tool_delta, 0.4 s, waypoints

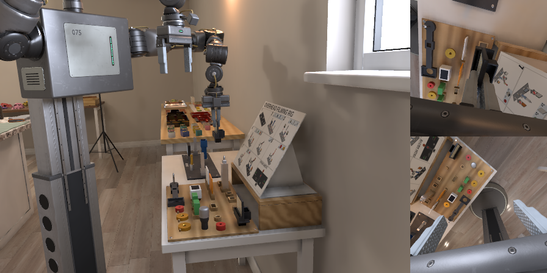R -86 4 1048, 0 100 0, -54 0 -84, 110. L 37 239 1420, 0 100 0, 99 0 12, 6. Base. Camera 512, -1 20 98, 100 4 0

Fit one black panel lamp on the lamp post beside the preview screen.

R500500500 L654483502500501500494 B500500500
